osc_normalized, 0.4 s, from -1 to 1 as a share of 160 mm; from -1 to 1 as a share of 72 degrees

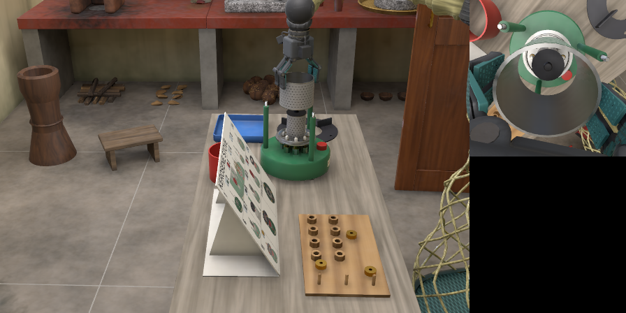R 660 -243 294, 0 -1 -100, -97 -25 0, 105. Camera 1159 1412 943, -16 -87 -47, -98 19 -2

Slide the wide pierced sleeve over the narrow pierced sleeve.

[-0.007, 0.013, -0.407, 0.000, 0.000, 0.000, -0.70]
